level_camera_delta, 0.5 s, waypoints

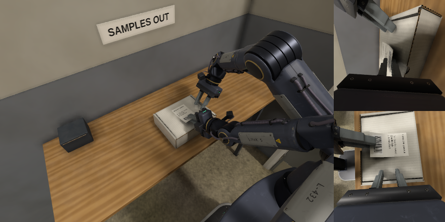R 133 561 562, -39 88 -27, -57 0 82, 33. L 82 554 473, -49 47 73, 26 88 -39, 11. Base. Camera 650, -4 73 69, 100 5 0

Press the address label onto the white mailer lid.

R500503500500500499501 L504472495487499491497 B500500500
